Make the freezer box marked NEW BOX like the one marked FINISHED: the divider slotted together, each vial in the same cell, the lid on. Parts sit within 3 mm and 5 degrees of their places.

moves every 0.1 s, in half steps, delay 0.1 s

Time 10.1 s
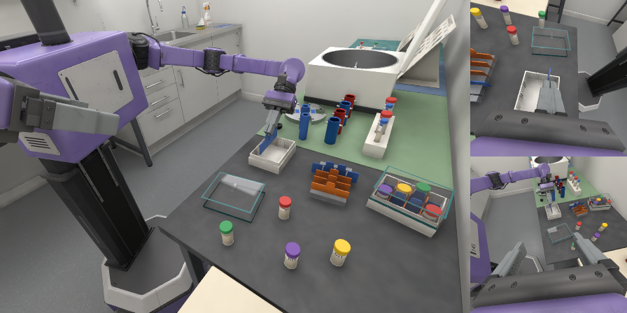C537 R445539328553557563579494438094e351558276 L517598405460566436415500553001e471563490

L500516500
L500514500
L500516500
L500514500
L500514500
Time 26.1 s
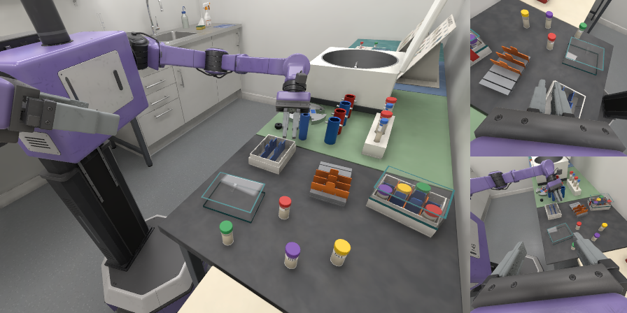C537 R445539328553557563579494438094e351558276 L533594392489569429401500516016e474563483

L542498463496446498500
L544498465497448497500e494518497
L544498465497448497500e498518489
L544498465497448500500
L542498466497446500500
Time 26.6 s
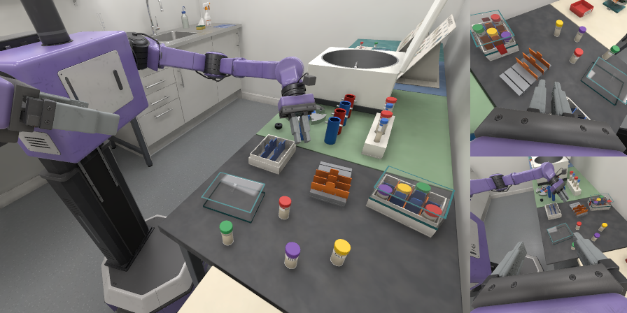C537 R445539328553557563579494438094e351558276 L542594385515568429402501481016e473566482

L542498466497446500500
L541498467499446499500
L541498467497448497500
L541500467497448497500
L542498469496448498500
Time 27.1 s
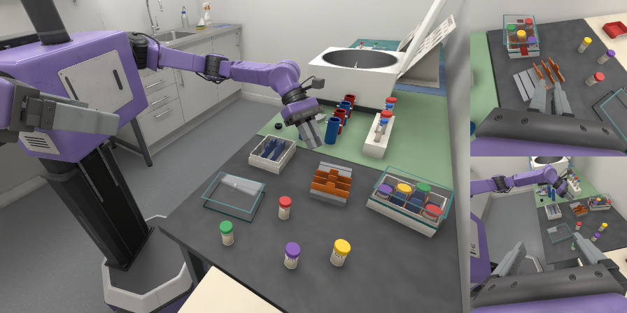C537 R445539328553557563579494438094e351558276 L550594378539567437415501448016e474566477

L542498469497448500500
L541498470497446500500
L539500471499446499500
L538502473499448499500
L536508474499450499500
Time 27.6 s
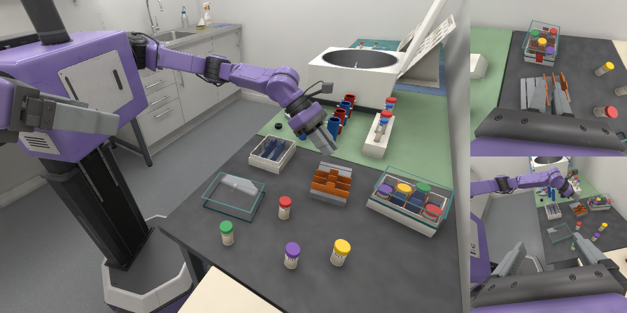C537 R445539328553557563579494438094e351558276 L558594372559566454438500422016e476564466

L532518478499456499500
L522526485499470499500
L512528492499482499500e495516466
L504526499
L501520501
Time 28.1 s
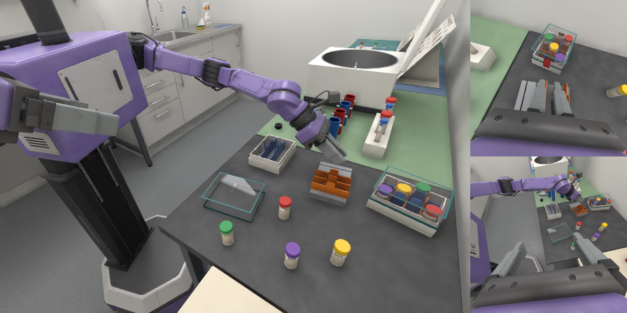C537 R445539328553557563579494438094e351558276 L562599369567566466455500411016e476565456

hold
L500506500
hold
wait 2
L500514500
L501530499
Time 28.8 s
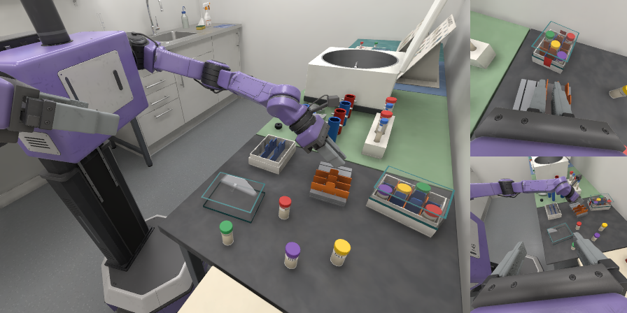C537 R445539328553557563579494438094e351558276 L562600369567565466455500411016e475566456

L501540499503500500500
L500540500
L500528500
L499516501500500500500
hold
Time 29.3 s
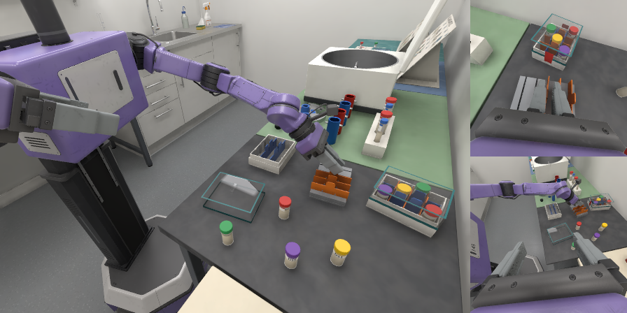C537 R445539328553557563579494438094e351558276 L562607369567566467455501411016e475569455

hold
L500500500
hold
L500500500500500500484
hold
hold
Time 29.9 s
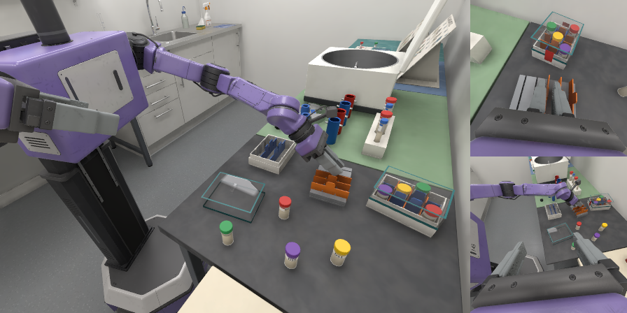C537 R445539328553557563579494438094e351558276 L562607369567566466455500411001e474569455

hold
L500494500
L500470500
L497440503
L485408517
L471394536500502500500
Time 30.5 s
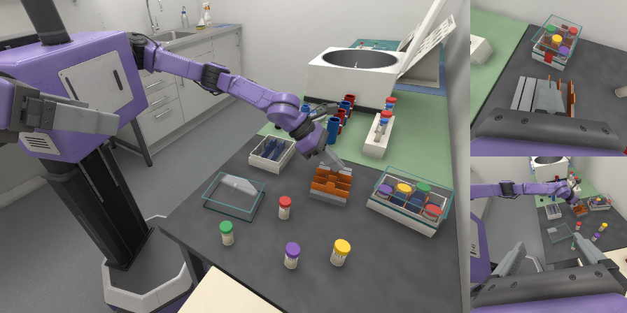C537 R446539328553557563579494438094e351558276 L562600370567566466455501411001e476566457

L447408566500504500500
L426436591500506500500e493490630
L412468610500506500500
L403486619499508501500
L399498623500508503500
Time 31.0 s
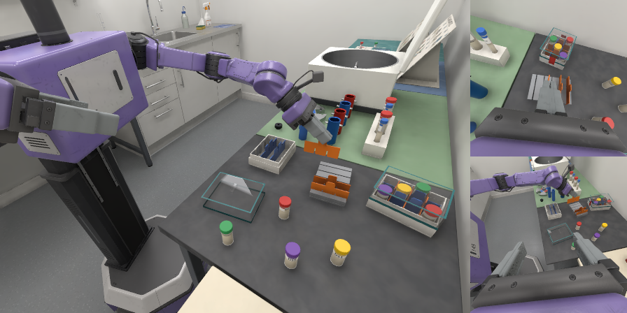C537 R445539328553557563579494439094e351558276 L550588384567565464453501412001e474563480

L397502621500508503500
L403510616501508501500
L412518605
L434528576501506501500e441500586
L459532547
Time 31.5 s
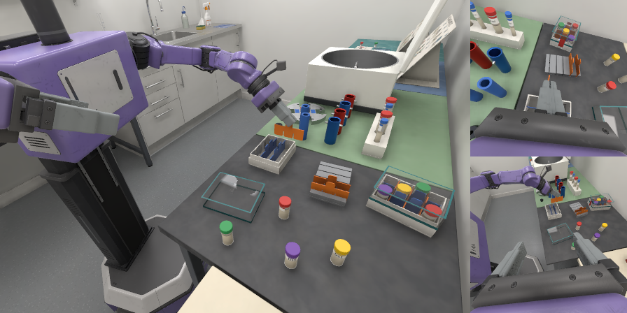C537 R445539328553557563579494439094e351558276 L532589406565565461448500414001e463562505

L480532522
L493524510
hold
L499508501
hold
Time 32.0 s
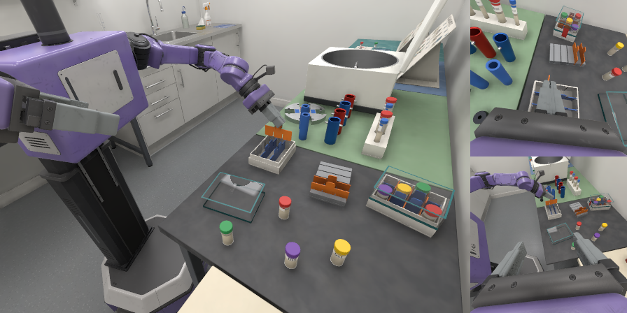C537 R445539328553557563579494438094e351558276 L528593410564566460447500415001e460563509

hold
hold
hold
L500504500
L501508501499498499500
L501512501
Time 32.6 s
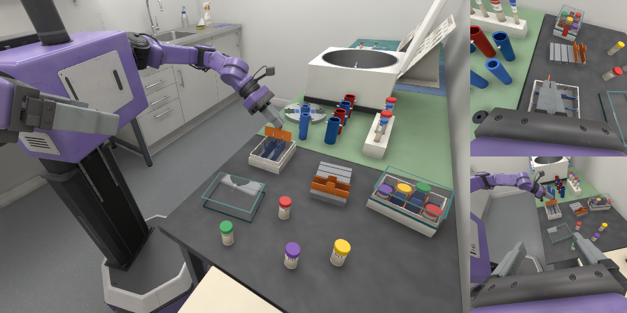C537 R445539328553557563579494438094e351558276 L528594410564566460447500415001e460563509

L501514501
L500514500
L500516500
L500516500
L500516500
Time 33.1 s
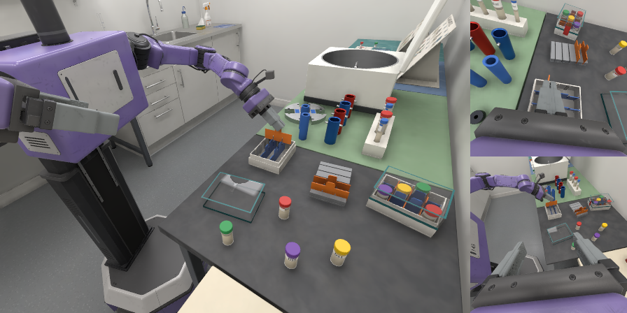C537 R445539328553557563579494438094e351558276 L529597410565565461448500415001e459564509

L500516500
L500516500
L500516500
L499514501
L497514500
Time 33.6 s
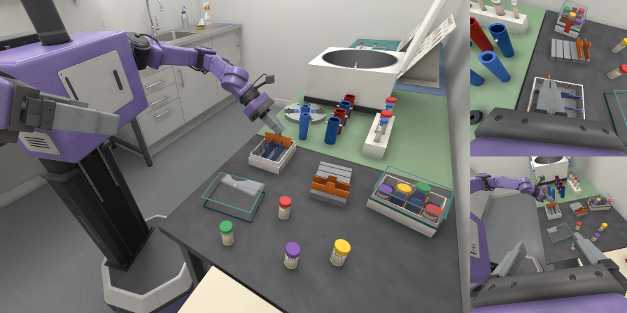C537 R445539328553557563579494438094e351558276 L529600410565565461448500415001e459565509

L500514500
L500516500
L500516500
L500516500
L500514500
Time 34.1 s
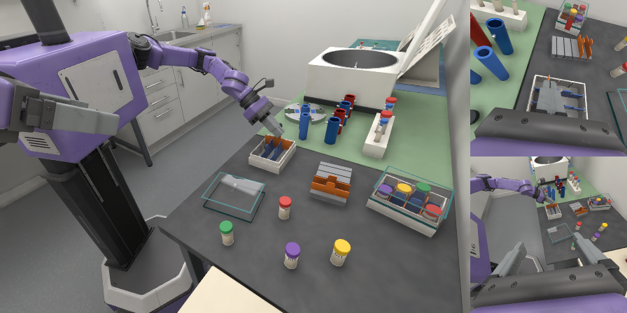C537 R445539328553557563579494438094e351558276 L529603410565565461448500415001e459566508

L500514500
L500514500
L500516500
L500516500
L499516501
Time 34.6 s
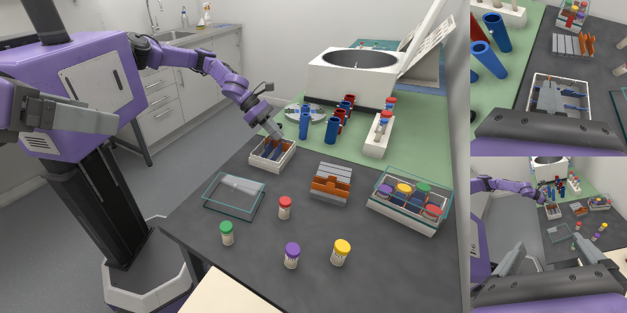C537 R445539328553557563579494438094e351558276 L529606410565565461448500415001e458567508

L499514501
L499510501
L500506500
hold
hold
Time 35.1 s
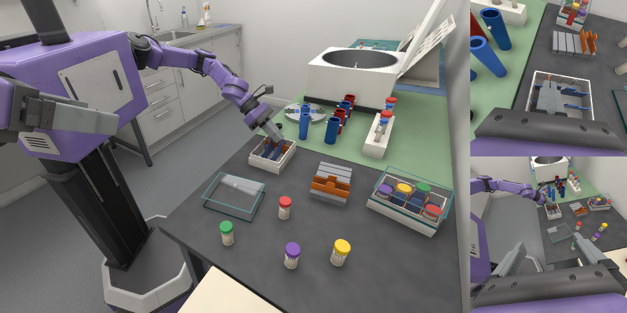C537 R445539328553557563579494438094e351558276 L529607410565565461448500415001e458568508

L500504500500500500515
hold
hold
hold
L500494500
L501470499
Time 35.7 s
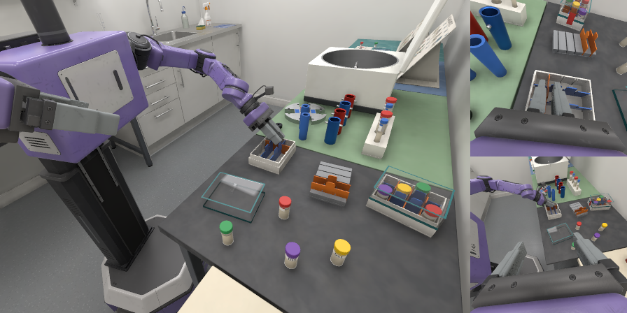C537 R445539328553557563579494438094e351558276 L528608410565565461448500415016e458568508

L506444492e510488493
L522424465
L542422436500498500500
L559440406500496500500
L571464386501494501500
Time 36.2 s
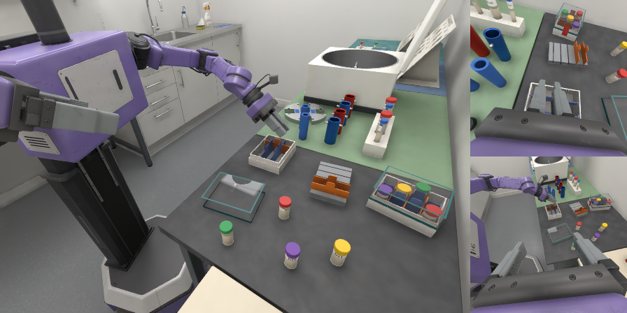C537 R445539328553557562579494438094e351558276 L534596403565565461449500414016e464566501

L577484375501492501500
L580494372500492500500
L582498371e543502347
L580500372499494499500e530498342
L577508378499494499500e518494343
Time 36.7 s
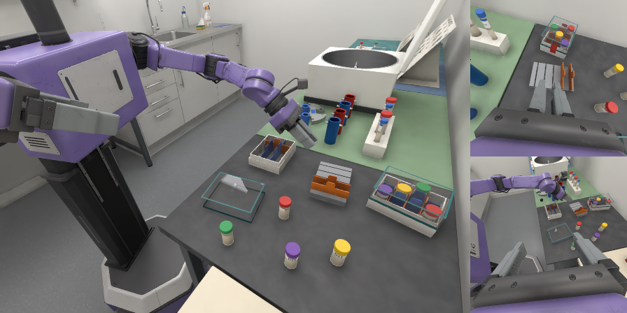C537 R445539328553557562579494438094e351558276 L549594378566566464452500412016e475566473

L567518390500494500500e505490353
L546526421e496498388
L527530453
L513526479500498497500
L507522493
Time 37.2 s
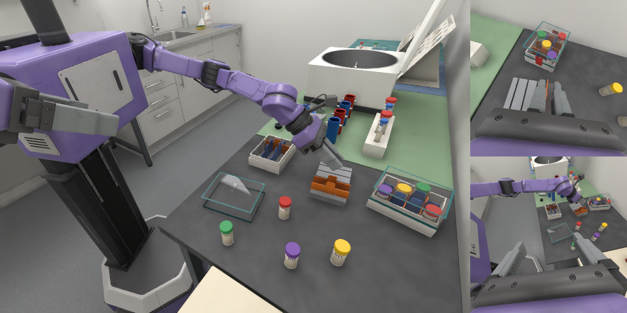C537 R445539328553557563579494438094e351558276 L559599363567566466455500411016e475565452

hold
hold
hold
hold
hold
L500516503
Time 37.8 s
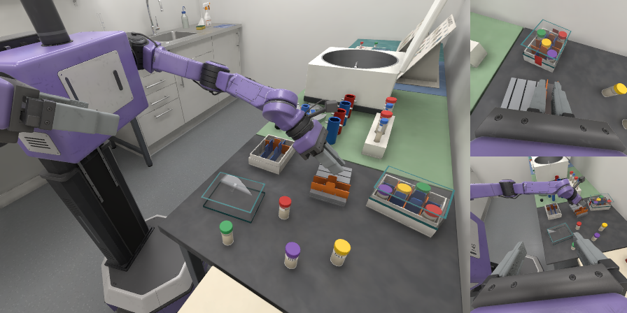C537 R445539328553557563579494438094e351558276 L559600363568566466455500411016e475566451

L500530503499500501500
L499540501
L500540500
L500528500
hold
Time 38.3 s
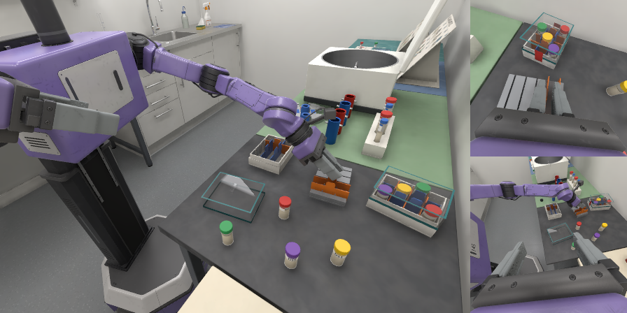C537 R445539328553557563579494438094e351558276 L559607363567566466455500411016e474568451

hold
hold
hold
L500500500500498500484
hold
hold
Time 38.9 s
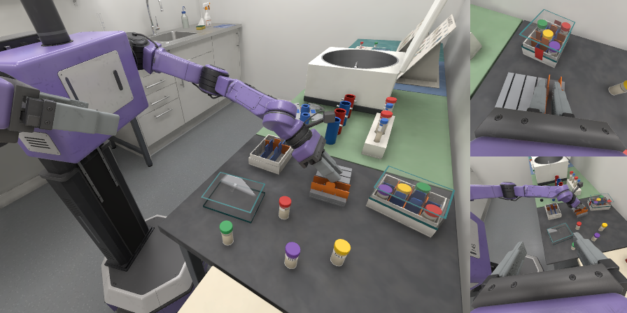C537 R445539328553557563579494438094e351558276 L559607363567566466455500410001e474569451

L500500500500500500500
L500494500
L500470500
L497440503
L485408517500502500500
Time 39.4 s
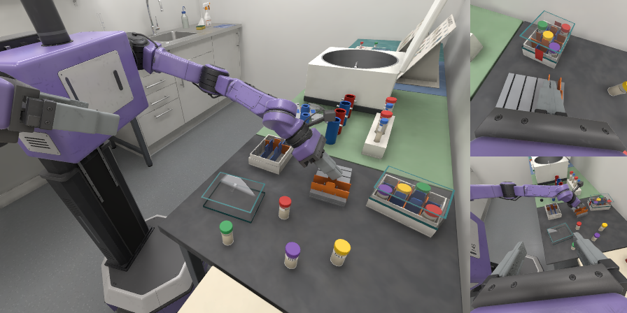C537 R446539328553557563579494438094e351558276 L559604363567566466456500410001e474567451

L471392536
L446408565500504500500e512476601
L422436590500506500500e500494629
L408468609500508500500
L399486617500508500500
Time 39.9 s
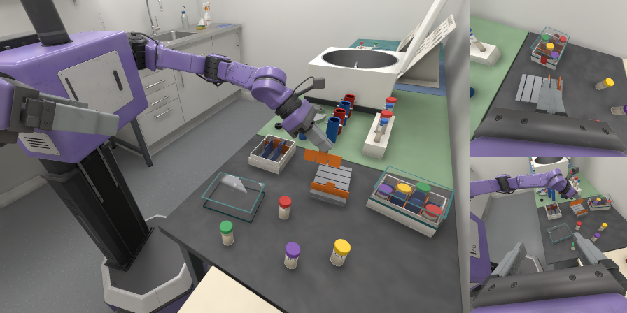C537 R445539328553557563579494439094e351558276 L549588375567565464453500412001e476563470

L396498620501508501500
L394502618501508501500
L400510613501508501500
L411520603
L434528576501506501500
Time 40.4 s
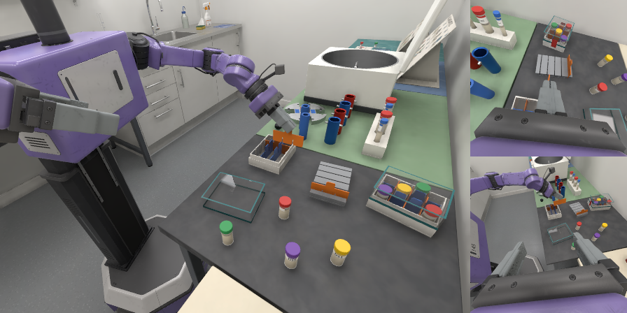C537 R445539328553557563579494439094e351558276 L530588397565565461449500414001e467563498

L457532548
L480530522
L491524508
L497516503
hold
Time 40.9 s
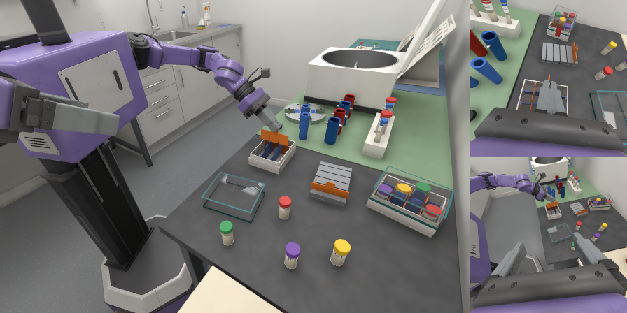C537 R445539328553557563579494438094e351558276 L524593403564566460447500415001e463563505

hold
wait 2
L500502500
L499506501
L499510501
L499514501e496512498
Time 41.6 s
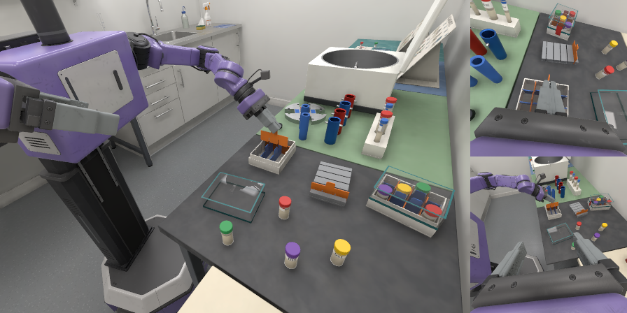C537 R445539328553557563579494438094e351558276 L524594403564566460447500415001e462564505

L500514500
L500514500
L500514500
L500514500
L499516499
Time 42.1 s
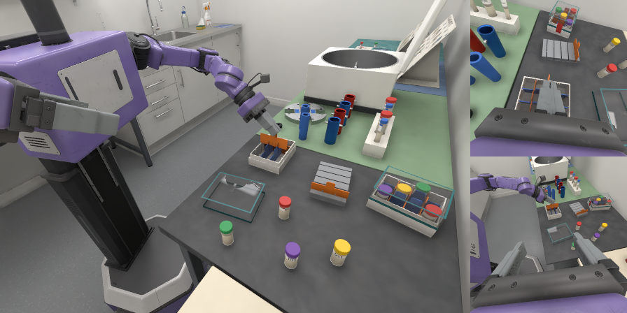C537 R445539328553557563579494438094e351558276 L524597404564566460447500415001e462566505

L499516499
L500516500
L500516500
L500516500
L500516500
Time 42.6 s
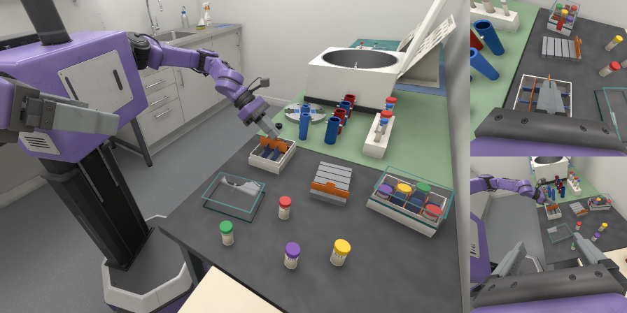C537 R445539328553557563579494438094e351558276 L524600403564566460447500415001e461567505

L500514500
L499514501
L499514501
L499516501
L501516501
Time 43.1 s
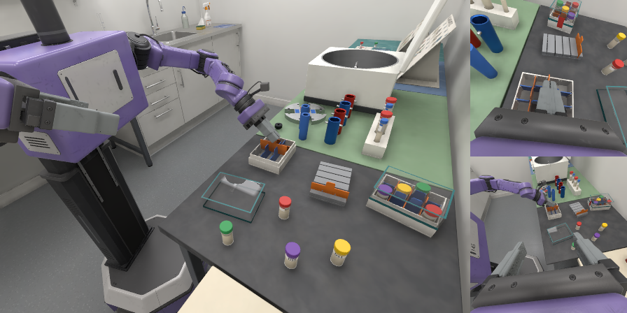C537 R445539328553557563579494438094e351558276 L524603403564566460447500415001e461568505

L500516500
L500514500
L500514500
L500514500
L500516500
